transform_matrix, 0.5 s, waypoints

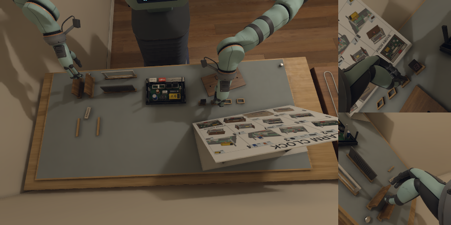R 468 -318 136, 0 0 -100, 100 9 0, 32, tips 13 17 105, 18 61 106, 3 62 105. L 596 222 52, 0 -1 -100, -100 0 0, 8, tips 13 -27 105, 18 -47 106, 4 -49 105. Base. Camera 813 46 682, -27 -3 -96, 5 100 -5
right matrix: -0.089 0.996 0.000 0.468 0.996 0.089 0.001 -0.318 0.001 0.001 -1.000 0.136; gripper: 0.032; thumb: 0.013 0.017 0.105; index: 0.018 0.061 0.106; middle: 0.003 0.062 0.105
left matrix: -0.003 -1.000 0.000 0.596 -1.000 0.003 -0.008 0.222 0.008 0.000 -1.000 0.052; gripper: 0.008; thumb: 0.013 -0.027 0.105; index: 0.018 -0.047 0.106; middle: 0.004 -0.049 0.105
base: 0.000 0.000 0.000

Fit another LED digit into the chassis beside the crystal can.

right matrix: -0.089 0.996 0.001 0.468 0.996 0.089 0.001 -0.318 0.001 0.001 -1.000 0.136; thumb: 0.013 0.017 0.104; middle: 0.003 0.061 0.105
left matrix: 0.005 -1.000 0.000 0.589 -1.000 -0.005 -0.009 0.204 0.009 0.000 -1.000 0.118; gripper: 0.000; thumb: 0.014 -0.038 0.102; index: 0.018 -0.040 0.104; middle: 0.004 -0.046 0.104
